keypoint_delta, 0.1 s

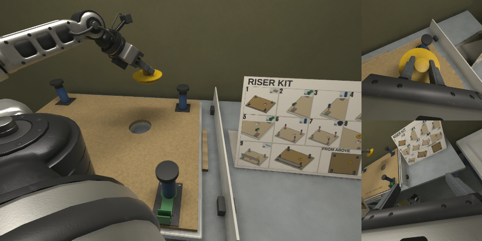R 362 99 -119, 0 58 81, 96 22 -16, 110. L -116 213 561, 53 70 48, 66 1 -75, 32. Base. Head 50 38. Camera 1235, 0 62 79, 100 0 0

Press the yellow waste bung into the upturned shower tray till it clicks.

R500500500 L496502443484502521491502500 B500500500
